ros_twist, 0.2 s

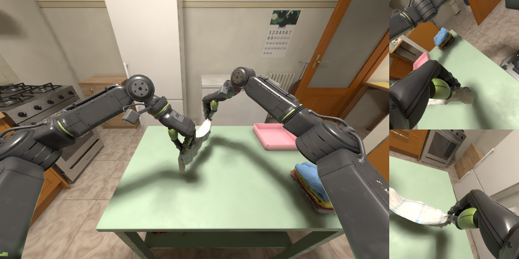R 642 -51 1003, 4 5 -100, 59 81 6, 0, tips 16 41 124, 22 54 127, 4 49 126, -12 47 121, -28 48 110. L 422 48 1002, 0 0 -100, 11 99 0, 0, tips 12 -43 124, 21 -50 125, 1 -51 126, -13 -47 122, -28 -49 109. Base. Camera 111 3 1309, 81 2 -58, 2 -100 0

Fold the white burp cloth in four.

right_twist: {linear: {x: -0.001, y: -0.010, z: -0.050}, angular: {x: -0.02, y: 0.00, z: 0.02}}
right_gripper: {position: 0.000}
right_thumb: {thumb_x: 0.000, thumb_y: 0.000, thumb_z: 0.000}
right_index: {index_x: 0.000, index_y: 0.000, index_z: 0.000}
right_middle: {middle_x: 0.000, middle_y: 0.000, middle_z: 0.000}
right_ring: {ring_x: 0.000, ring_y: 0.000, ring_z: 0.000}
right_little: {little_x: 0.000, little_y: 0.000, little_z: 0.000}
left_twist: {linear: {x: -0.004, y: -0.005, z: -0.053}, angular: {x: 0.04, y: 0.01, z: -0.06}}
left_gripper: {position: 0.000}
left_thumb: {thumb_x: 0.000, thumb_y: 0.000, thumb_z: 0.000}
left_index: {index_x: 0.000, index_y: 0.000, index_z: 0.000}
left_middle: {middle_x: 0.000, middle_y: 0.000, middle_z: 0.000}
left_ring: {ring_x: 0.000, ring_y: 0.000, ring_z: 0.000}
left_little: {little_x: 0.000, little_y: 0.000, little_z: 0.000}
cmd_vel: {linear: {x: 0.000, y: 0.000}, angular: {z: 0.00}}
